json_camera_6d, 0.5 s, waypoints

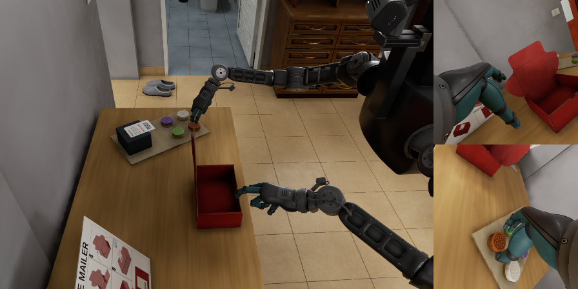R -80 -130 1564, -27 62 74, -50 57 -66, 62, tips 15 9 124, 24 86 125, 6 86 126, -10 40 66. L 113 172 1003, -52 46 72, 81 52 26, 96, tips 15 12 123, 24 -104 125, 6 -106 125, -10 -40 66. Base. Camera 1017, 5 -75 -66
{"right": {"position": [-0.080, -0.130, 1.564], "rotation": [0.824, 0.546, -0.151, -0.496, 0.567, -0.657], "gripper": 0.062, "thumb": [0.015, 0.009, 0.124], "index": [0.024, 0.086, 0.125], "middle": [0.006, 0.086, 0.126], "ring": [-0.010, 0.040, 0.066]}, "left": {"position": [0.113, 0.172, 1.003], "rotation": [0.252, -0.718, 0.649, 0.814, 0.520, 0.258], "gripper": 0.096, "thumb": [0.015, 0.012, 0.123], "index": [0.024, -0.104, 0.125], "middle": [0.006, -0.106, 0.125], "ring": [-0.010, -0.040, 0.066]}, "base": [0.000, 0.000, 0.000]}

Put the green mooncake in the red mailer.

{"right": {"position": [-0.087, -0.132, 1.560], "rotation": [0.823, 0.548, -0.149, -0.496, 0.565, -0.659], "gripper": 0.062, "thumb": [0.015, 0.008, 0.124], "index": [0.024, 0.085, 0.125], "middle": [0.006, 0.086, 0.126], "ring": [-0.010, 0.040, 0.066]}, "left": {"position": [0.107, 0.170, 1.000], "rotation": [0.253, -0.716, 0.650, 0.812, 0.523, 0.260], "gripper": 0.096, "thumb": [0.015, 0.012, 0.123], "index": [0.023, -0.106, 0.125], "middle": [0.006, -0.106, 0.125], "ring": [-0.010, -0.040, 0.066]}, "base": [0.072, -0.002, 0.080]}
